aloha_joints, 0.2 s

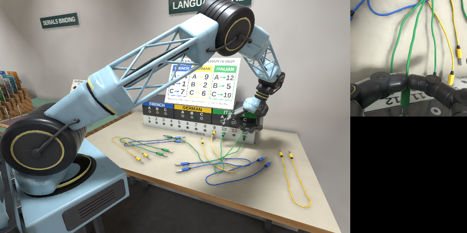R joints 31 58 30 67 -12 76 -118, 816 -148 111, -22 27 -94, -34 88 34, 0, tips 0 -13 158, 30 94 176, 0 7 161, -30 97 176. Torso joints 478. Base. Camera 5 -466 501, 66 66 -36, 70 -72 -2
[0.534, 1.007, 0.517, 1.172, -0.205, 1.321, -2.058, 0.00, 0.000, -0.013, 0.158, 0.030, 0.094, 0.176, 0.000, 0.007, 0.161, -0.030, 0.097, 0.176, 0.478, 0.000, 0.000, 0.000]

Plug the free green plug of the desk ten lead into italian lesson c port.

[0.584, 0.970, 0.552, 1.248, -0.182, 1.206, -2.091, 0.00, 0.000, 0.001, 0.148, 0.030, 0.094, 0.176, 0.000, -0.016, 0.144, -0.030, 0.097, 0.176, 0.478, 0.000, 0.000, 0.000]
